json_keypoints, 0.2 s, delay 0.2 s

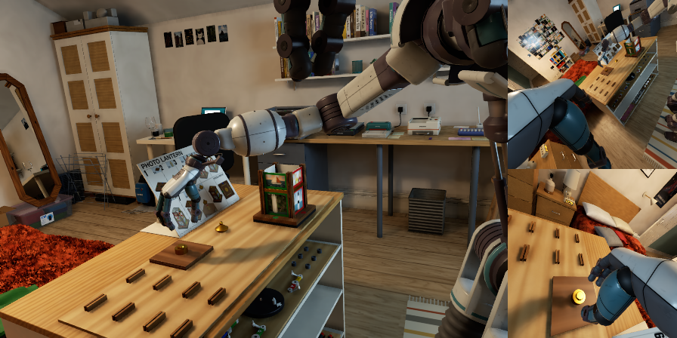R 731 -321 123, 0 0 -100, 79 61 0, 56, tips 21 20 153, 34 96 154, 9 96 154. L 247 454 571, 0 1 -100, -71 70 0, 119, tips 22 14 152, 30 -130 154, 6 -130 154. Base. Camera 294 758 568, 17 -95 -25, -98 -16 -8
{"right": {"points": [731.2, -320.4, 243.3, 700.9, -343.9, 123.4, 761.0, -297.6, 123.2], "thumb": [21.2, 20.0, 153.0], "index": [33.7, 96.2, 154.3], "middle": [9.0, 96.3, 154.4]}, "left": {"points": [247.5, 453.4, 691.5, 198.0, 503.1, 571.8, 296.9, 405.3, 571.2], "thumb": [21.5, 13.7, 151.9], "index": [29.9, -129.6, 153.6], "middle": [5.8, -130.2, 154.5]}, "base": [0.0, 0.0, 0.000]}

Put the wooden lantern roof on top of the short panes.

{"right": {"points": [741.2, -307.5, 212.7, 711.9, -332.3, 92.8, 770.1, -283.3, 92.5], "thumb": [21.3, 20.5, 153.0], "index": [33.7, 96.3, 154.3], "middle": [8.9, 96.5, 154.4]}, "left": {"points": [246.9, 453.5, 691.9, 197.6, 503.0, 572.1, 296.4, 405.3, 571.7]}}
